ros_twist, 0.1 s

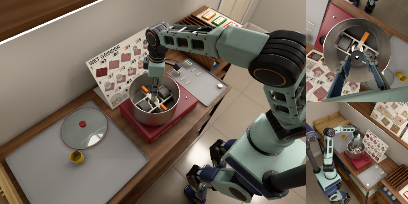R 502 173 259, 0 0 -100, -68 73 0, 42. Base. Camera 158 552 926, 37 -40 -84, -69 -72 4

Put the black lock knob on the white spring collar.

twist: {linear: {x: 0.000, y: 0.000, z: 0.000}, angular: {x: 0.00, y: 0.00, z: 0.00}}
gripper: {position: 0.056}
cmd_vel: {linear: {x: 0.000, y: 0.000}, angular: {z: 0.00}}
